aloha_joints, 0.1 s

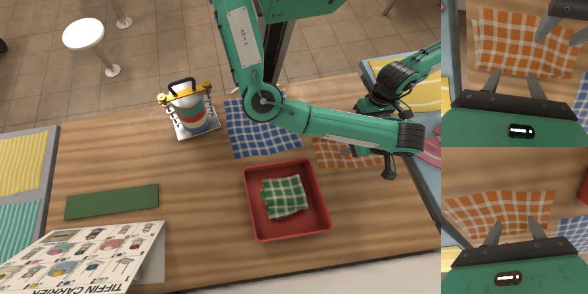R joints 64 -4 -82 66 -106 92 66, 540 131 64, -22 -1 -98, 3 -100 0, 59. L joints 44 50 -73 125 42 -86 69, 452 201 62, 23 1 -97, -4 -100 -2, 60. Torso joints 710. Base. Camera 717 -327 763, -36 -1 -93, 15 99 -6
[0.759, 0.866, -1.271, 2.186, 0.734, -1.508, 1.202, 0.54, 1.111, -0.065, -1.435, 1.144, -1.858, 1.612, 1.157, 0.54, 0.710, 0.000, 0.000, 0.000]

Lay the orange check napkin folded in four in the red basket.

[0.770, 0.796, -1.283, 2.137, 0.725, -1.523, 1.253, 0.54, 1.110, -0.159, -1.433, 0.994, -1.858, 1.588, 1.139, 0.54, 0.712, 0.000, 0.000, 0.000]
